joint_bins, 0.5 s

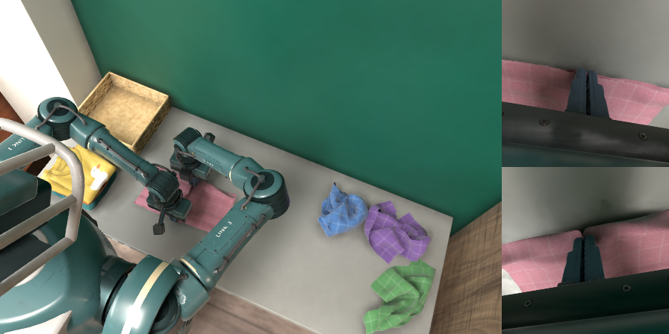R joints 89 20 -114 90 -89 67 68, 451 -70 804, -4 -1 -100, 2 -100 1, 2. L joints 78 2 -103 99 75 -78 100, 325 -73 806, 2 -1 -100, 0 100 -1, 2. Torso joints 371. Base. Camera -14 -397 1911, 46 15 -88, 39 -92 5

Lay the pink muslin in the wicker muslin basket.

135 128 126 131 134 128 128 0 134 128 129 131 134 127 129 0 128 128 128 128
